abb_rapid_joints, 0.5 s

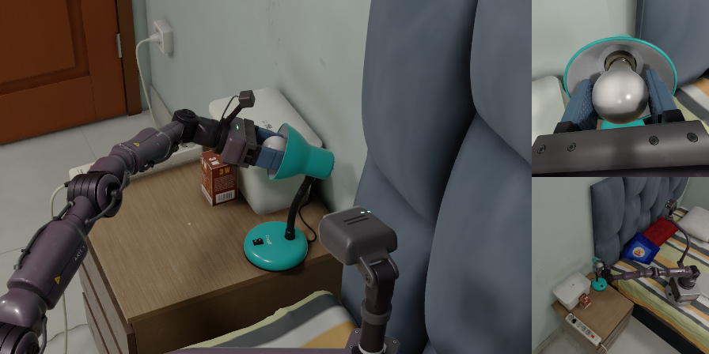R joints -5 79 -20 30 -56 60 91, 657 -159 227, 35 -88 -33, -90 -41 12, 55. Camera -603 -583 1260, 73 26 -64, 34 -94 2
MoveAbsJ [-5.0,78.7,-20.0,29.7,-56.4,59.6,91.0], vmax, fine, tool0;
g_MoveTo 54.8;

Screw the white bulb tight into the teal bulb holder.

MoveAbsJ [-5.0,79.4,-20.9,28.6,-55.4,59.7,151.2], vmax, fine, tool0;
g_MoveTo 50.9;
